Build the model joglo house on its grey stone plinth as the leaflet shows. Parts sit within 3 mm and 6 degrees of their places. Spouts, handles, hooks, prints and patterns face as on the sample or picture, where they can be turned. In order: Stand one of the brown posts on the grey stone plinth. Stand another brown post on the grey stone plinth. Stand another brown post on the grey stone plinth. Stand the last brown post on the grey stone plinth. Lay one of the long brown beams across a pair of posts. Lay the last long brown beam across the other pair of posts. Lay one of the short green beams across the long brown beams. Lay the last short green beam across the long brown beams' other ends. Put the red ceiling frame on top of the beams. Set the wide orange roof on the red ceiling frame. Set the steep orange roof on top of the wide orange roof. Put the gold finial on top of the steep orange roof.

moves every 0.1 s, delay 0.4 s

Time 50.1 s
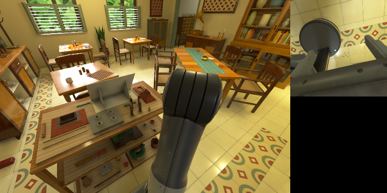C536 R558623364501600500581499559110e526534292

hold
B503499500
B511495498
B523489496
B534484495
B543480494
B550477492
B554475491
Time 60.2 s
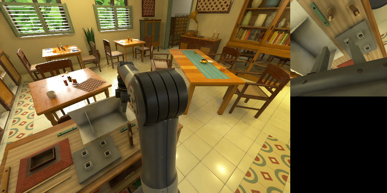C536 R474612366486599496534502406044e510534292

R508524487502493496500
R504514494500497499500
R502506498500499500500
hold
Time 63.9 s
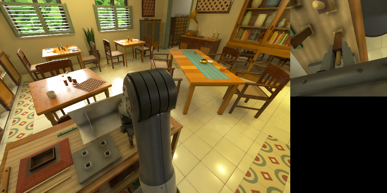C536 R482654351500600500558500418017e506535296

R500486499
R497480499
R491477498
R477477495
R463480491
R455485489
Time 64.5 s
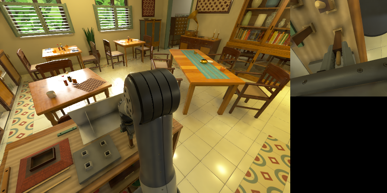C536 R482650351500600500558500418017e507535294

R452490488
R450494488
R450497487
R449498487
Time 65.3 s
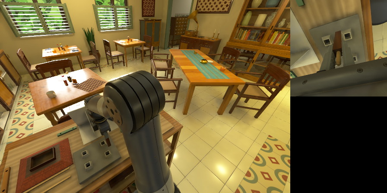C536 R447638342500600500558500418017e499535290

R460504490
R475506493
R489507497
R497505499
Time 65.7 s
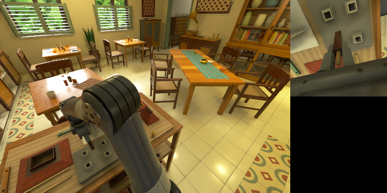C536 R425638337500600500558500418017e487539293

hold
hold
R501499500
hold
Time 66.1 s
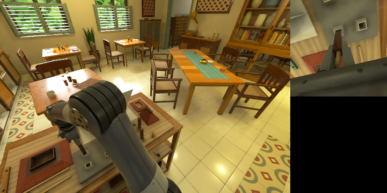C536 R415641335500600500558500418017e478543295

R500503500
R500506499
R500507499
R501507500
R501509500
R501511500
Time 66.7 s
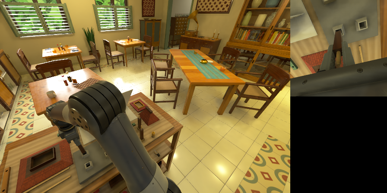C536 R414642335500600500558500418017e478544295

R501511500
R501512500
R500510500
R500506500
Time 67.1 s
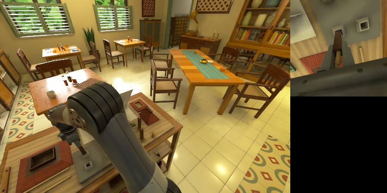C536 R414645335500600500558500418017e476545296

hold
hold
R500502500500500500516
R500500500
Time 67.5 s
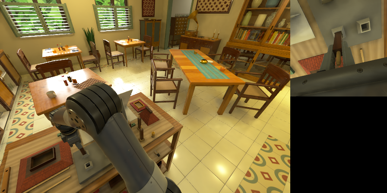C536 R414648335500600500558500418017e475545297

hold
R501498500501500501500
hold
hold
hold
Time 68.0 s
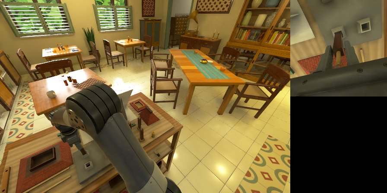C536 R414649334500600500558500418033e475546297

hold
hold
hold
R502499500
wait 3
R501492500500500500503
R502483500
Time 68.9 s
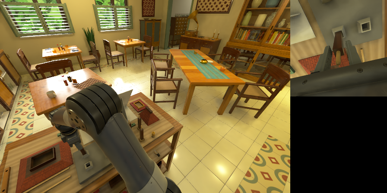C536 R414648334500600501558501418033e476545297

R507477503
R514476508
R527481516
R538487523
R545492528
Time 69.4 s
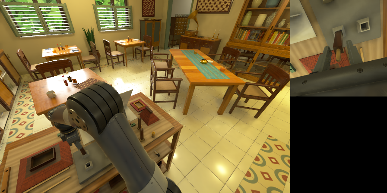C536 R414645335500600501558501418036e477544296

R546496529
R547497529
R547497529500500500500
R547497529
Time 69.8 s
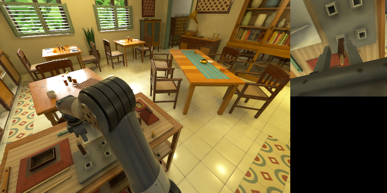C536 R428636343500600501558501418036e488539295

R546496529
R546497528
R546498528500500499500
R543500526
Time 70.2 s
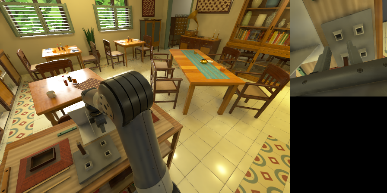C536 R446635354499600500558501418036e495538297

R538503524
R525507516
R513508508500500500500
R505505502
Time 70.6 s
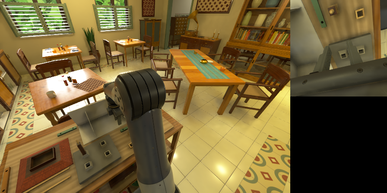C536 R466634366499600500558500418036e502537300

hold
hold
hold
hold
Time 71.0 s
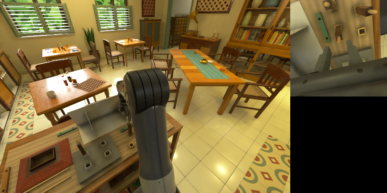C536 R478637374500600500558500418036e504538304

hold
R499500500
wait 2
R501499499
hold
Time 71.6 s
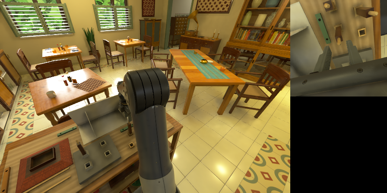C536 R478637374500600500558500418036e504538304

R501500499
R501505499
R501512499
R501519499
R501524499
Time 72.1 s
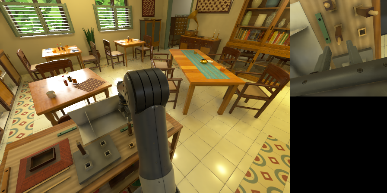C536 R478637374500600500558500418036e504538304

R501525500
R501523500
R501517500
R500511499
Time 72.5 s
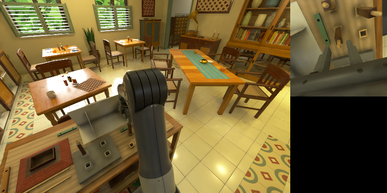C536 R478642374500600500558500418036e503539306

R500505499
hold
R501500500
hold
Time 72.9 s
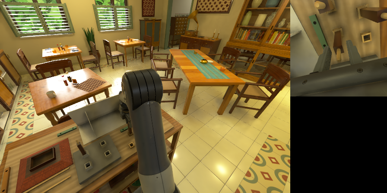C536 R478652374500600500558500418036e502542311

hold
hold
R500499499501500500464
hold
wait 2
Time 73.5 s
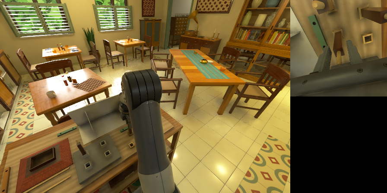C536 R478654374500600500558500418036e501542312

hold
hold
hold
hold
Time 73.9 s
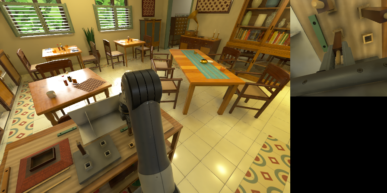C536 R478654374500600501558501418017e501542312

R501494500
R500487499
R499481497
R495477494
R486478484
R476480474
R470484466
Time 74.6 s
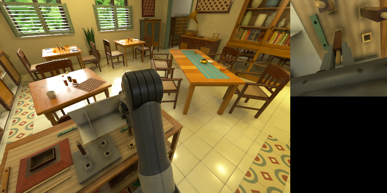C536 R478649373500600501558501418017e502541309

R467489464
R467493463
R467496463
R467497463
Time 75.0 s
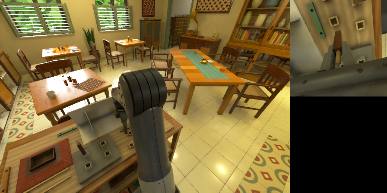C536 R470641365500600501558501418017e502538302

R466498462499500500500
R467498463
R466498463
R466498463
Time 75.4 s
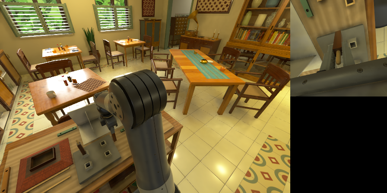C536 R455638349500600501558501418017e500535293

R467499464
R470502467
R475505472
R485507482
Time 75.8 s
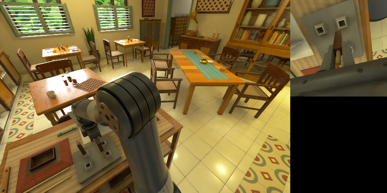C536 R439638333500600501558500418017e497535288

R493507492
R498505497
hold
hold
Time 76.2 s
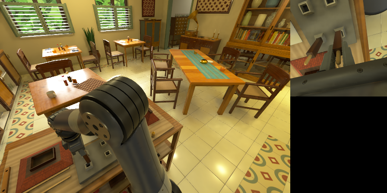C536 R427639319500600501558500419017e491536285

hold
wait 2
R502499501
hold
hold
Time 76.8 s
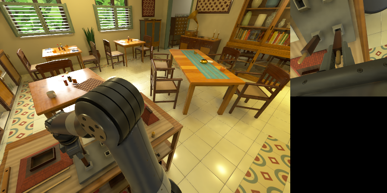C536 R426641318500600500558500418017e489537285

hold
R500504501
R499508501
R500511501
R501512500
R501513500
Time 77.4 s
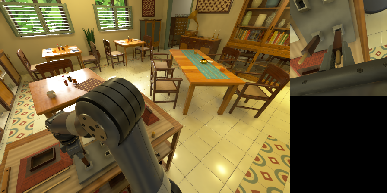C536 R426641318500600500558500418017e489537286

R501512500500500500500
R501509500
hold
hold
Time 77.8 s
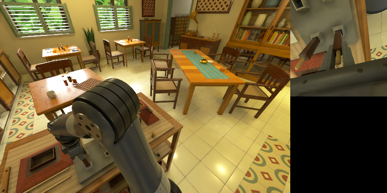C536 R425646318500600500558500418017e486538287

R501501501500500500516
R501499501
hold
hold
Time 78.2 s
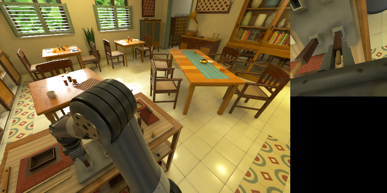C536 R425648318500600500558500418017e485538288

hold
hold
hold
R500492500500500500503
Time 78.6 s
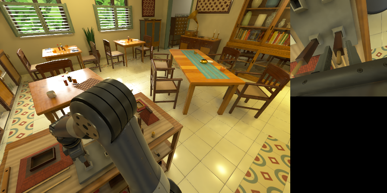C536 R426648318500600500558500418033e485538287

R501484500
R506478503
R513476508
R526481516
R538488523
R544493526
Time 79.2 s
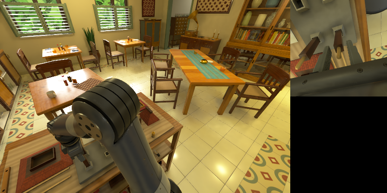C536 R426643318500600500558500418036e487538287

R545496527
R547497528
R547497528500500500500
R547498528
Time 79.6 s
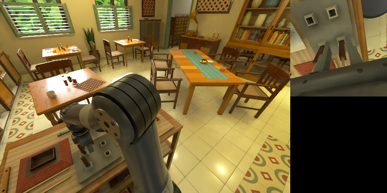C536 R438636326500600500558500418036e496535285

R547498529
R546498529
R546498529
R547498529501500500500
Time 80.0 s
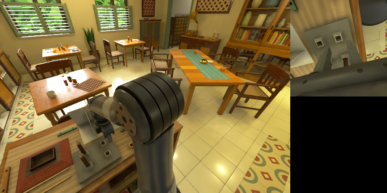C536 R461635340500600499558500418036e507533284

R546499528
R542501526
R537504523
R524507515
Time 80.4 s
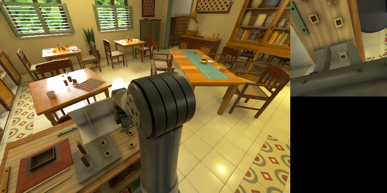C536 R479634351500600500558500418036e510532285

R512508508
R504505503
hold
hold
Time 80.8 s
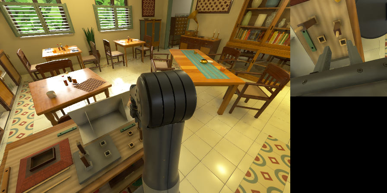C536 R497635361499600500558500418036e513533291

hold
hold
hold
R500500499
hold
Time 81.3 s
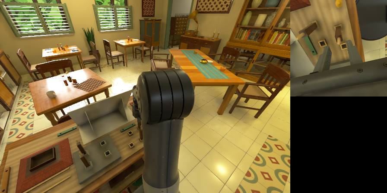C536 R498637362500600500558500418036e513534292

R500500500
hold
R500500500
R500503500
R501509499
R501515499
R501522500
R500525500
R500525499
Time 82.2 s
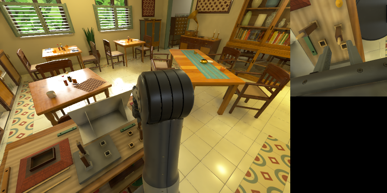C536 R498637362500600500558500418036e512534292

R500520499
R501515500
R501509500
hold
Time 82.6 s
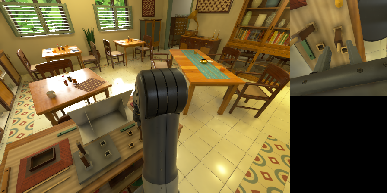C536 R498647362500600500558500418036e511535298

hold
hold
R500499500500500500464
hold
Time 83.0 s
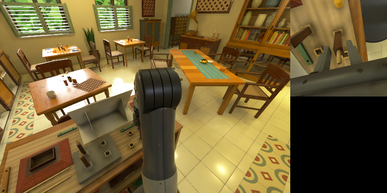C536 R498654362500600500558500418036e511537302

hold
hold
hold
hold
hold
